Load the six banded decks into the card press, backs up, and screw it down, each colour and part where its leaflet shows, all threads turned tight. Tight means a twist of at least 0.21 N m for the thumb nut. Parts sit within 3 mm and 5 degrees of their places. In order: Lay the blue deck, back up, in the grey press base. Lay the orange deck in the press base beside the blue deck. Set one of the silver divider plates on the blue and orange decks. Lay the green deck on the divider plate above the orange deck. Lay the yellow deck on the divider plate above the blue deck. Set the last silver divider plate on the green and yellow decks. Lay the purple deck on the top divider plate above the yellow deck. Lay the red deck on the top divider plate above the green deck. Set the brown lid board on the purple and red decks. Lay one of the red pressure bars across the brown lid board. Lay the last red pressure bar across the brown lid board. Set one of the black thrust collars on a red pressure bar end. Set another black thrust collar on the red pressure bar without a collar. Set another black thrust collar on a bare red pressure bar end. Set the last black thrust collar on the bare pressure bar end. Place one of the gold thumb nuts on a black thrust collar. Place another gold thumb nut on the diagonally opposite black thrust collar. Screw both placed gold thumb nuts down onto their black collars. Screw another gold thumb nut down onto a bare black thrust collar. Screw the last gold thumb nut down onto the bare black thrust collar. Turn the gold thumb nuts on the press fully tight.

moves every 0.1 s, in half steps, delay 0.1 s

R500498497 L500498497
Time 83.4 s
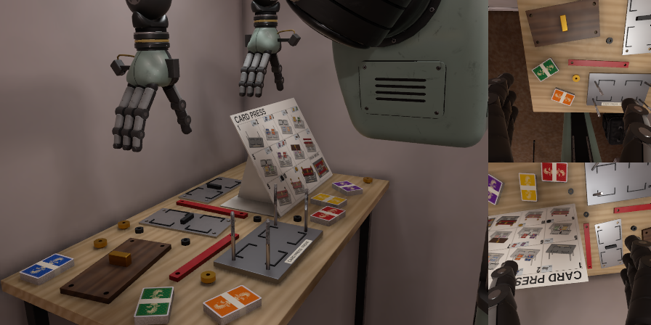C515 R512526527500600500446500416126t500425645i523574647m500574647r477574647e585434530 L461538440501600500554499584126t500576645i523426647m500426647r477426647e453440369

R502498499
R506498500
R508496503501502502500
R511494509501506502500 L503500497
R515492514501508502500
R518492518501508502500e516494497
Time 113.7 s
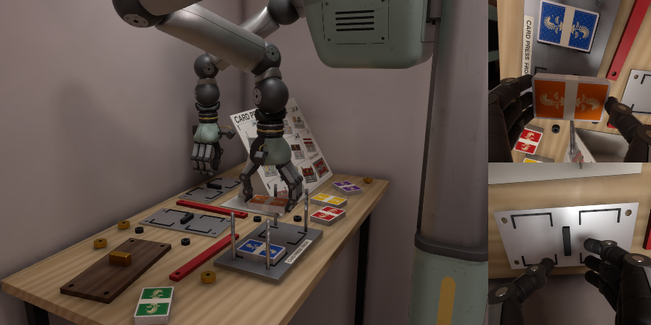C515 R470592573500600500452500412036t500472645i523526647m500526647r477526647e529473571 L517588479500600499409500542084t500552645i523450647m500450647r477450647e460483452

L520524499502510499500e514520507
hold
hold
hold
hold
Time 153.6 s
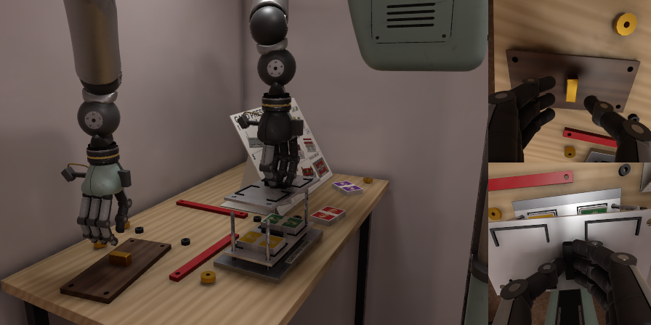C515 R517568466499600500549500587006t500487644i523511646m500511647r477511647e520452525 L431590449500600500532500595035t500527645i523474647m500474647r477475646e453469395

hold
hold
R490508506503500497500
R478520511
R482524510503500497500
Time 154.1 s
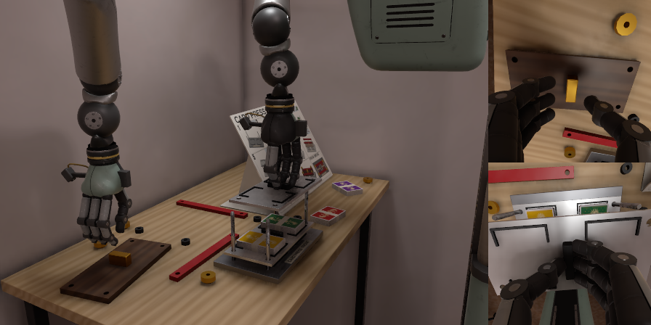C515 R515570467501600501549499587006t500487644i523511646m500511647r477511647e519454525 L431590449500600500532500595035t500527645i523474647m500474647r477475646e453469395

R491520505
R498516501e495510491
R503508500
R503502500501500502500
hold
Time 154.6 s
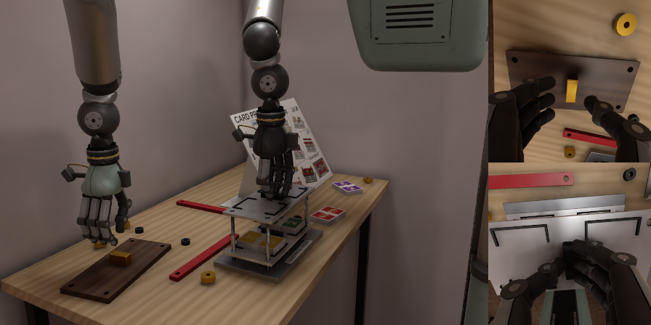C515 R513576468502600502549497587006t500487644i523511646m500511647r477511647e518456523 L431590449500600500532500595035t500527645i523474647m500474647r477475646e453469394

hold
hold
R502520499
R502546499
R503556500
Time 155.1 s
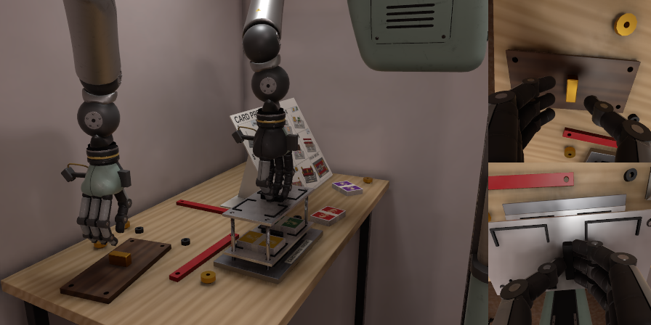C515 R513579468502600502549497587006t500487644i523511646m500511647r477511647e517461522 L431590449500600500532500595035t500527645i523474647m500474647r477475646e453469395

R502554499e508564509
R503544500e512562511
R504530502e507534505
R502512499
hold
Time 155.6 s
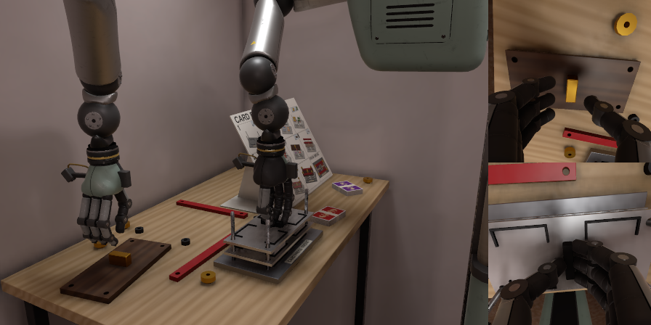C515 R513592468502600503549497587005t500488644i523511646m500511647r477511647e518472523 L431590449500600500532500595035t500527645i523474647m500474647r477475646e453469395

Rt500526486m500483493r500483492
hold
R503500500t500520490i500488495m500487495r500487494
Rt500507497i500496498m500496498r500496498
Rt500499500i500501500m500501500r500501500
hold
Rt500499500i500501500m500501500r500501500
R503498500
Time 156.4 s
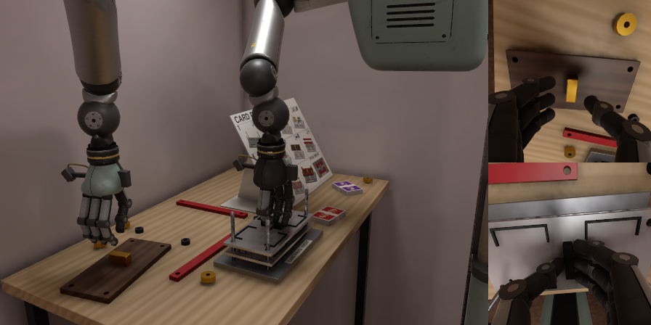C515 R513592468501600503549497587009t500486644i523513647m500513647r477513647e518472523 L431590449500600500532500595035t500527645i523474647m500474647r477475646e453469395

R503490500t500497500i500503500m500503500r500503500
R504466502500504500500t500493500i500507500m500507500r500507500
R505440506500512500500t500488500i500510500m500510500r500510500
R514422519500528500500t500487500i500511500m500512500r500512500
R526414536500542500500t500487501i500512500m500512500r500512500
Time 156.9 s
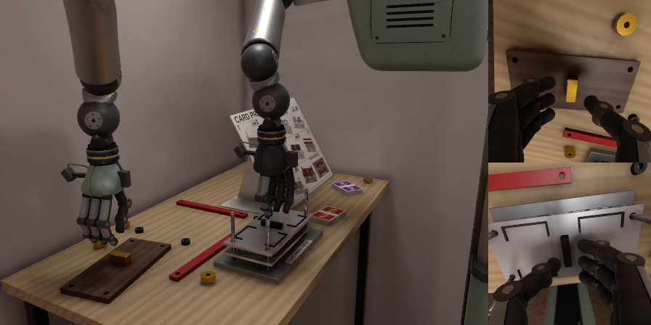C515 R515578471502600502562497579031t500474645i523523647m500523647r477523647e521464528 L431590449500600500532500595035t500527645i523474647m500474647r477475646e453469395

R538424557501548502500t500488500i500512500m500512500r500512500
R549442572500550500500t500488500i500512500m500512500r500512500e567454572
R553460583500550500500t500487500i500512500m500512500r500512500
R559476589502552499500t500487500i500512500m500512500r500512500
R559488589502550499500t500487500i500513500m500512500r500512500e617512584
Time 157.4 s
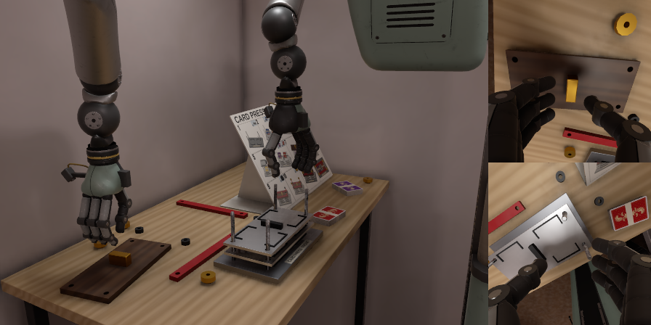C515 R528566493502600502591497541065t500457645i523541647m500541647r477541647e541453548 L431590449500600500532500595035t500527645i523474647m500474647r477475646e453469395

R559494589500550500500t500487500i500512500m500512500r500512500e632516577
R559498589501550502500t500487499i500512499m500512499r500512499e641520563
R559498589501550502500t500487499i500512499m500512499r500512499e655526551
R557498588500548500500t500490500i500510500m500510500r500510500
R557500588502550499500m500507500r500507500
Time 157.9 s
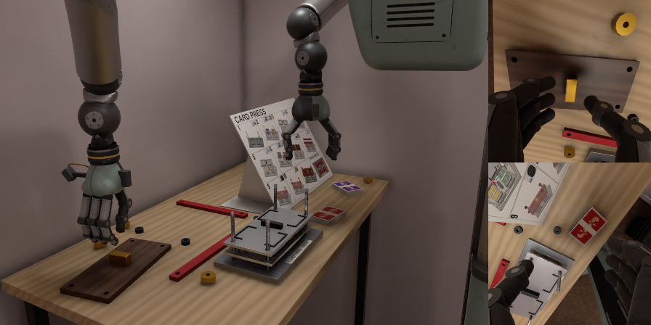C515 R542565516502600500600498499096t500442645i523556646m500556647r477556647e582459565 L432590449500600500532500595035t500527645i523474647m500474647r477475646e453469395

R557498591503550500500i500503500
R556498586501550502500
R556504586500550500500
R556508589500550500500
R553518586501548502500
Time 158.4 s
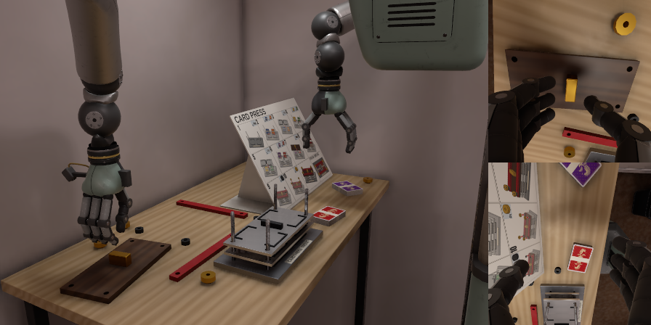C515 R559567544501600499586498448103t500439645i523559647m500559647r477559647e620463562 L432590449500600500532500595035t500527645i523474647m500474647r477475646e453469395

R552532582503550500500
R550548576503550500500
R543560568501548502500
R538572560501550502500
R530578548501548502500
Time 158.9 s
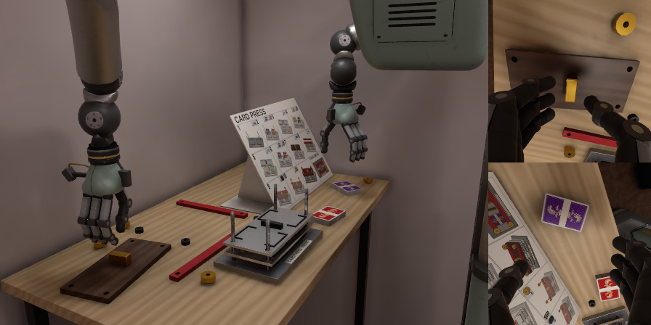C515 R572584564501600499552499415103t500439645i523559647m500559647r477559647e630466557 L432590449500600500532500595035t500527645i523474647m500474647r477475646e453469395

R522568531501538502500
R514550519501526502500
R508524506501514502500
hold
hold
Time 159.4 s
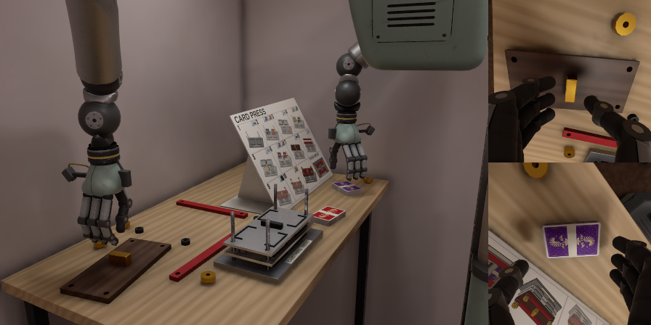C515 R574593568500600500537500407103t500439645i523559647m500559647r477559647e626467559 L432590449500600500532500595035t500527645i523474647m500474647r477475646e453469395

hold
hold
hold
R497498497
hold
hold
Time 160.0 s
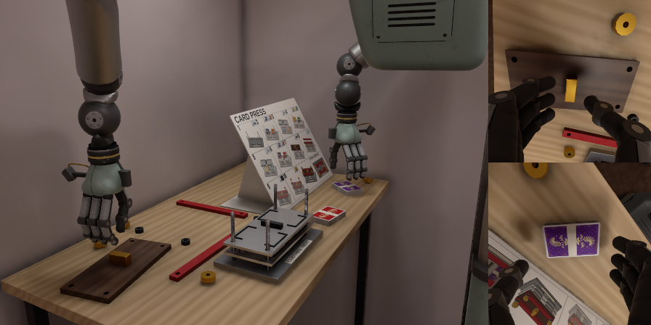C515 R574593568500600500537500407103t500439645i523559647m500559647r477559647e626467559 L432590449500600500532500595035t500527645i523474647m500474647r477475646e453469395

hold
R510514494500502500500
R521532490
R518544493
R509546495500502500500e468518509
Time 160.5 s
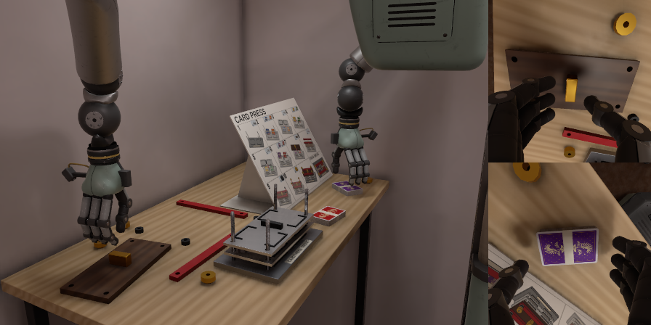C515 R577600567500600500536500407103t500439645i523559647m500559647r477559647e623468560 L432590449500600500532500595035t500527645i523474647m500474647r477475646e453469395

R503536497e478518505
R502522496
R500508497
R500500497
hold
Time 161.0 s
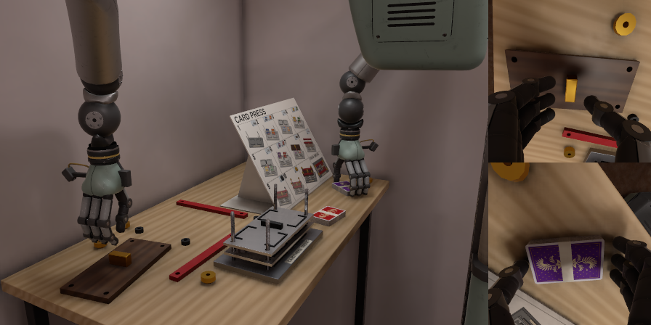C515 R577605567500600500535500406103t500439645i523559647m500559647r477559647e620471561 L432590449500600500532500595035t500527645i523474647m500474647r477475646e453469395

hold
R502498499t500503500i500498500m500499500r500499500
Rt500506500i500495500m500496500r500495500
Rt500509500i500491500m500492500r500492500
R500498497t500510500i500495500m500489500r500490500
Ri500495500m500496500r500496500
Ri500495500m500496500r500495500
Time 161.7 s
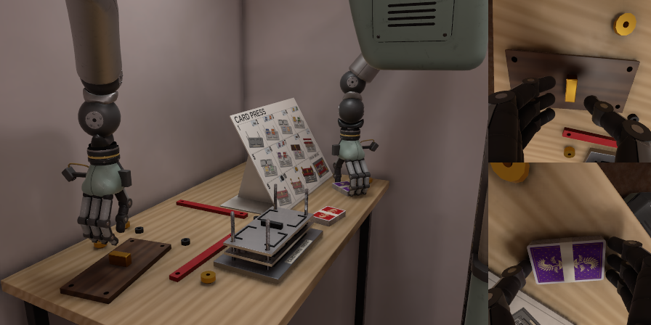C515 R577606567500600500535500406087t500447645i523552646m500551647r477551647e620471561 L432590449500600500532500595035t500527645i523474647m500474647r477475646e453469395

Rt500500501i500497500r500497500
Rt500513500i500491500m500490500r500491500
Rt500526499i500486500m500485500r500485500
R500494497t500529498i500485500m500485500r500485500
R499472496500498500500t500529497i500483500m500483499r500483499
R495446491500496500500t500525497i500485499m500485499r500485499
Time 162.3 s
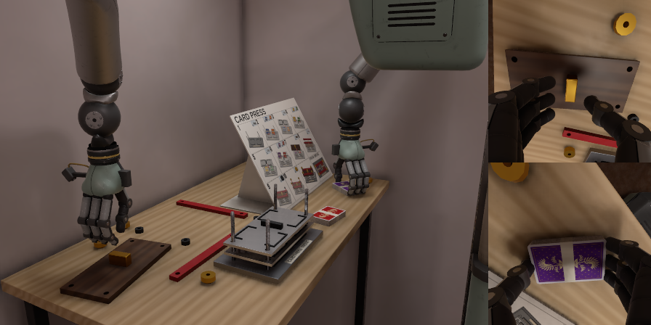C515 R577603567500600500536500407083t500448646i523549647m500549647r477549647e621470561 L431590449500600500532500595035t500527645i523474647m500474647r477475646e453469395

R485428471500492500500t500522498i500487499m500487499r500487499
R471422448500488500500t500519499i500489500m500489500r500489500
R462424438502486499500t500516500i500492500m500491500r500491500
R458432433502486499500t500513500i500494500m500493500r500493500
R456438430500486500500t500511500i500494500m500494500r500494500
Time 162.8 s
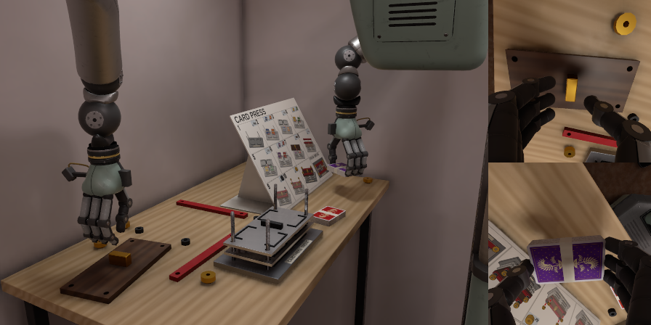C515 R567582552500600500547500412084t500447645i523548646m500548647r477548647e628466558 L431590449500600500532500595035t500527645i523474647m500474647r477475646e453469395

R456440430500486500500t500509500i500495500m500495500r500495500
R453444424499486498500t500509500i500496500
R452452420499486498500t500508500m500496500r500496500
R449460417500486500500
R448468418500486500500
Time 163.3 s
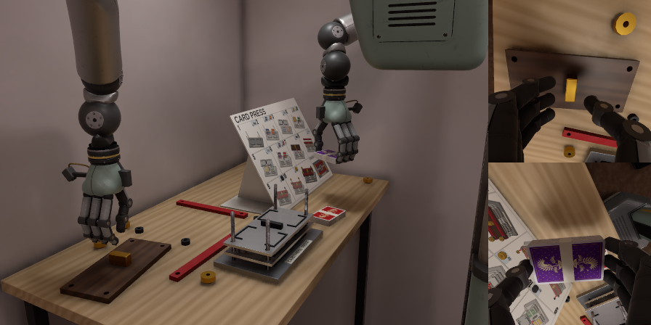C515 R554569531500600500558500419084t500446645i523548646m500548647r477548647e615467563 L432590449500600500532500595035t500527645i523474647m500474647r477475646e453469395

R447474414500484500500t500509501e385504520
R446480412500484500500
R446488412500486500500
R444496411499486498500t500511500m500495500r500495500e346492487
R446502412499486498500e343482474
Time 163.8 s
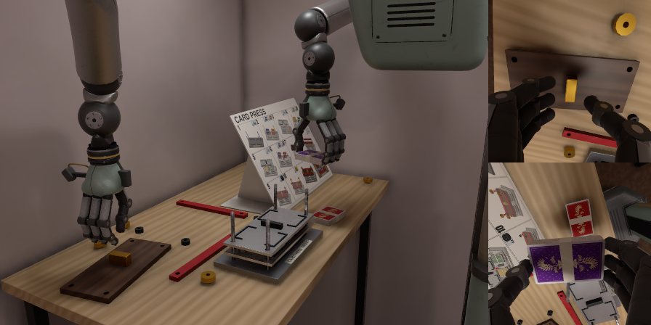C515 R538566507500600500569500428084t500446645i523548646m500548647r477548647e579468564 L432590449500600500532500595035t500527645i523474647m500474647r477475646e453469395

R446504412500486500500i500495500
R446508409500486500500t500510500e363502449
R446512412500486500500e370496435
R448518415500486500500e387506431
R447524414500484500500e400520427
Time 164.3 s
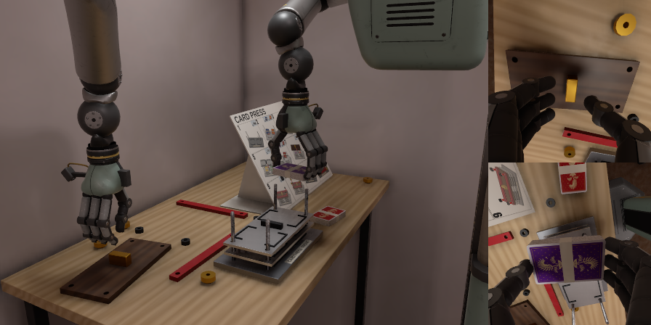C515 R524570485501600500577500437084t500446645i523549646m500548647r477549647e541467549 L431590449500600500532500595035t500527645i523474647m500474647r477475646e453469395

R448526415498486501500e418524426
R448528415498486501500e428526425
R449530420498486501500e439532423
R453530424500486503500
R462524438500488503500
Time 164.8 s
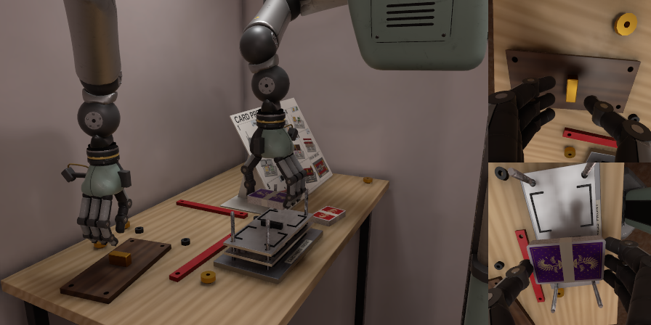C515 R510578463500600500585500448084t500446645i523549646m500548647r477549647e522475527 L431590449500600500532500595035t500527645i523474647m500474647r477475646e453469395

R475518456500492500500
R487508479
hold
R504498502
hold
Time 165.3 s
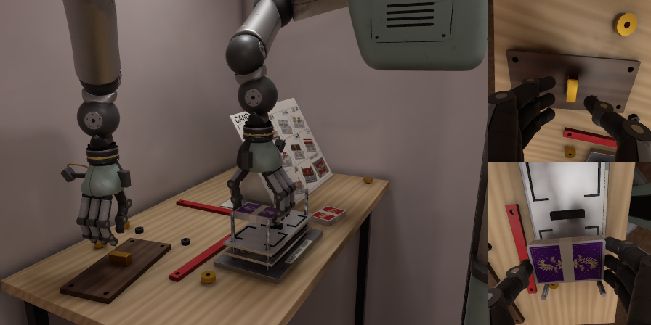C515 R506581457501600500587500451084t500446645i523549646m500548647r477549647e518477521 L431590449500600500532500595035t500527645i523474647m500474647r477475646e453469395

hold
hold
R503500500
R504500502
hold
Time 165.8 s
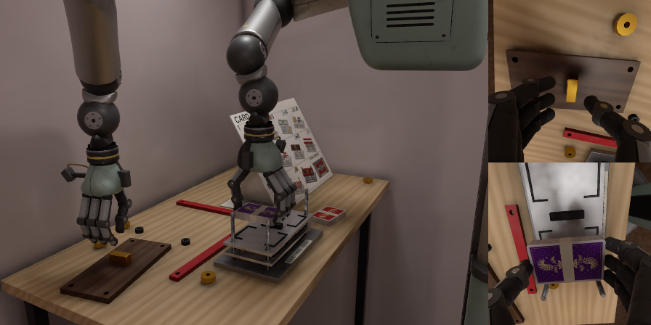C515 R506581457500600500587500451084t500446645i523549646m500548647r477549647e519478521 L431590449500600500532500595035t500527645i523474647m500474647r477475646e453469395

hold
hold
R503516497498500504500
R502532493495500507500
R502538496495500507500
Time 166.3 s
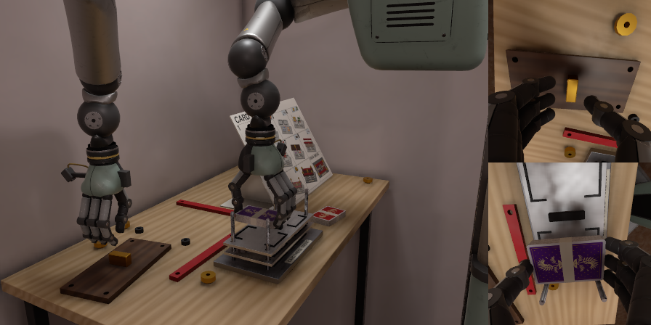C515 R507585456498600498587501451084t500446645i523549646m500548647r477549647e520480522 L431590449500600500532500595035t500527645i523474647m500474647r477475646e453469395

R500534497497500505500
R503524497
R504512499
R506504500498500501500
R507500502
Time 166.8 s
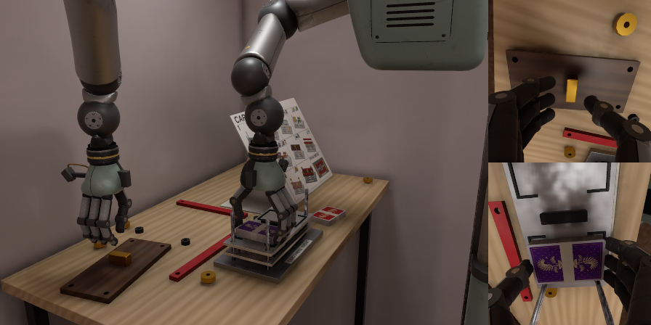C515 R507591456496600496587502451084t500446645i523549646m500548647r477549647e521485523 L431590449500600500532500595035t500527645i523474647m500474647r477475646e453469395

R506502500502500496500
R503504500506500492500
R502502499505500493500
hold
hold
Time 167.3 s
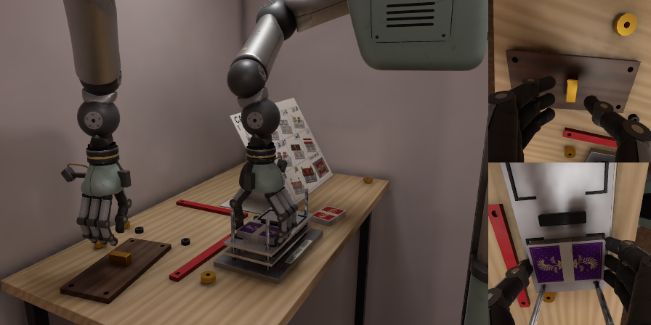C515 R507592456500600499587499451084t500446645i523548646m500548647r477548647e520485520 L431590449500600500532500595035t500527645i523474647m500474647r477475646e453469395

hold
R503502500t500505500i500498500m500498500r500498500
Rt500501500i500500501m500500501r500500501
Rt500499500i500501500m500501500r500501500
R503500500i500501500m500501500r500501500
Rt500499501i500501500m500501500r500501500
R503498500t500499500i500502500m500502500r500502500
R503496500t500495500i500505500m500505500r500505500
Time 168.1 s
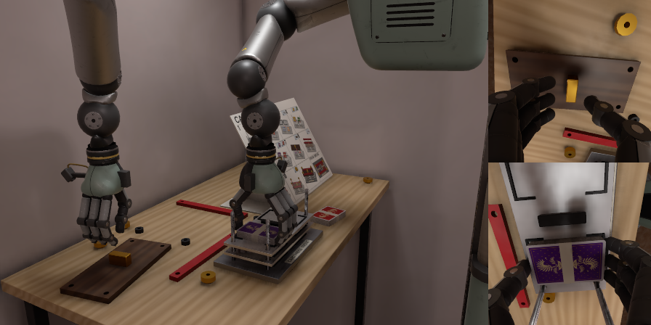C515 R507592456500600499587499451089t500444645i523551647m500551647r477551647e520485520 L431590449500600500532500595035t500527645i523474647m500474647r477475646e453469395

R503490500t500493500i500509500m500508500r500508500
R504468502500496500500m500508500r500508500
R507448508500490500500t500497500
R522438526500476500500
R542438549500462500500t500501500e520440551
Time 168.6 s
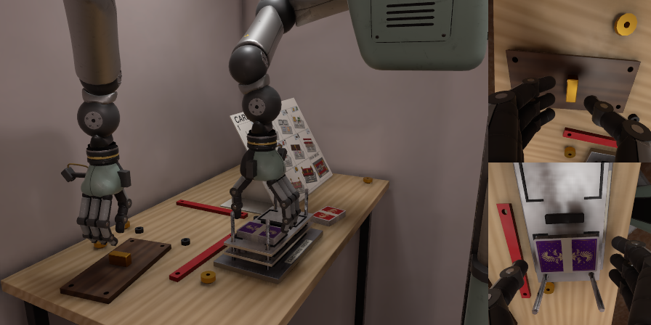C515 R510580460500600499593500463102t500439645i523559647m500559647r477559647e520478524 L431590449500600500532500595035t500527645i523474647m500474647r477475646e453469395

R553446565500454500500
R560460573500452500500
R564472574500452500500
R564482574500454500500
R564492577502454499500
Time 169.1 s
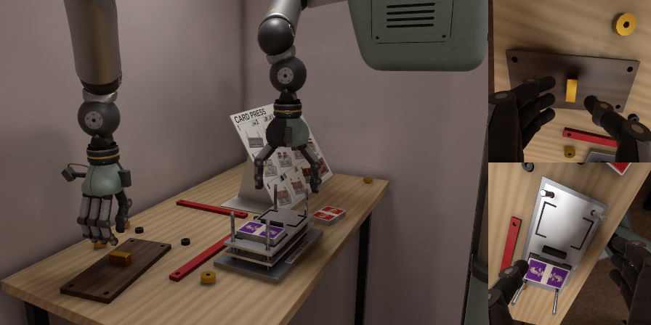C515 R526572481500600499600500508102t500439645i523559647m500559647r477559647e535467543 L431590449500600500532500595035t500527645i523474647m500474647r477475646e453469395

R564500577502452499500e586486566
R563514573500452500500
R560530570500452500500e613526561
R557544567500452500500e627548552
R553552565500454500500e624546536
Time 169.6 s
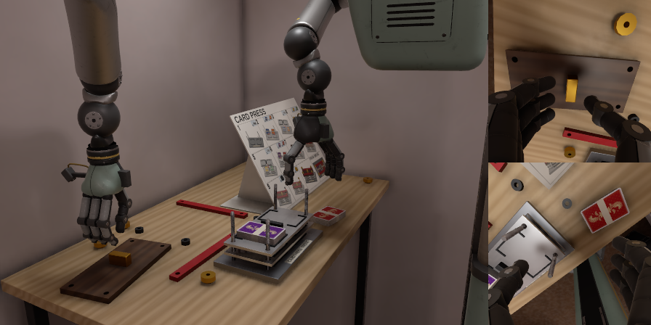C515 R543579501500600499586500551102t500439645i523559647m500559647r477559647e564470560 L431590449500600500532500595035t500527645i523474647m500474647r477475646e453469395

R551558559500454500500e615540523
R546558553501454502500e603534512
R537550542501462502500
R525534529501474502500
R512516514500486500500
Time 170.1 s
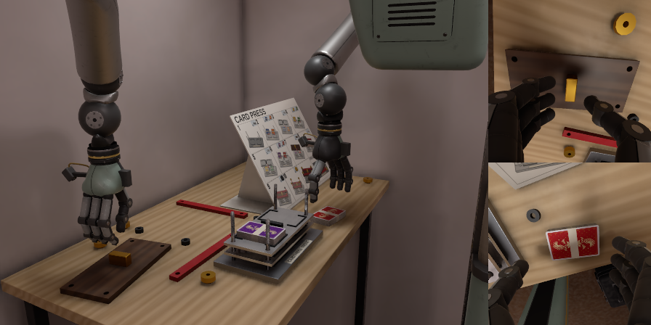C515 R552592513500600500566500575102t500439645i523559647m500559647r477559647e588478564 L432590449500600500532500595035t500527645i523474647m500474647r477475646e453469395

hold
R500498497
hold
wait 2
R502498496
R500498494
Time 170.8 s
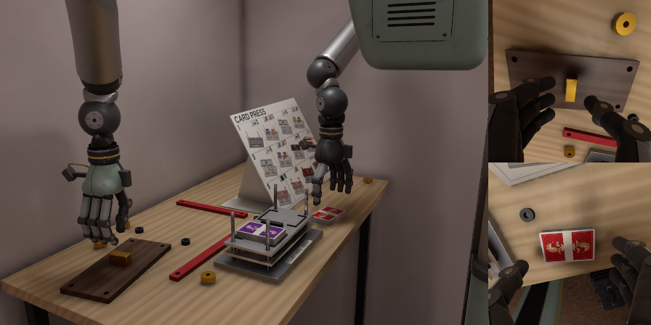C515 R553593514500600500564500577102t500439645i523559647m500559647r477559647e588478564 L432590449500600500532500595035t500527645i523474647m500474647r477475646e453469395

hold
hold
hold
R500520497
R500540497
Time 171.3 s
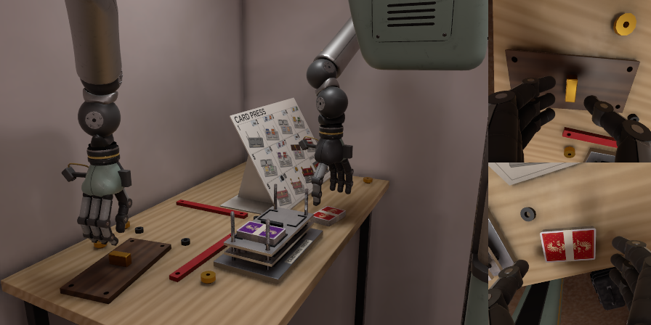C515 R552596513501600500564500577102t500439645i523559647m500559647r477559647e587479564 L432590449500600500532500595035t500527645i523474647m500474647r477475646e453469395

R502548496
R500546497
R500536497e503528495
R502522499
R503510497
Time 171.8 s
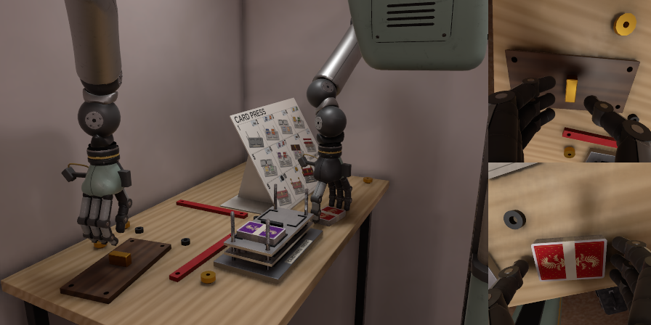C515 R553605513501600500564500577102t500439645i523559647m500559647r477559647e586486562 L431590449500600500532500595035t500527645i523474647m500474647r477475646e453469395

hold
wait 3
R500498500t500502500i500499500m500499500r500499500
Rt500506500i500495500m500496500r500496500
Rt500509500i500492500m500492500r500492500
Rt500510500i500490500m500490500r500490500
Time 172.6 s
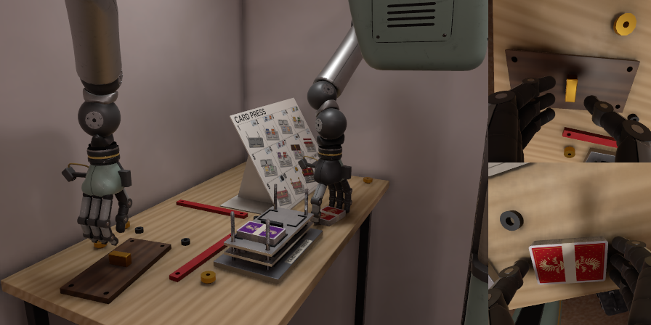C515 R552606513501600500564500577095t500443645i523555647m500556647r477556647e586486562 L432590449500600500532500595035t500527645i523474647m500474647r477475646e453469395

Rt500502501i500499500m500499500r500499500
R502500496t500511501i500495501m500496501r500496501
Rt500523499i500489500m500491500r500490500
Rt500532496i500483500m500484500r500484500
R502498499
